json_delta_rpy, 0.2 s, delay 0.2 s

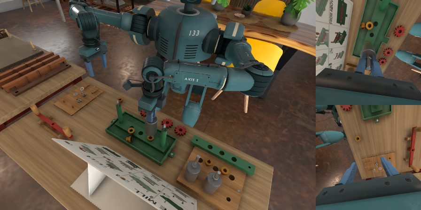R 330 -305 1015, 1 0 -100, 99 -16 1, 70. L 462 21 984, 0 -1 -100, -100 5 0, 16. Base. Camera 846 181 1475, -66 -24 -72, -38 92 5

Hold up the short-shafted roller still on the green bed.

{"left": {"position": {"x": -13.9, "y": 15.1, "z": 3.9}, "grip": 0.00}}
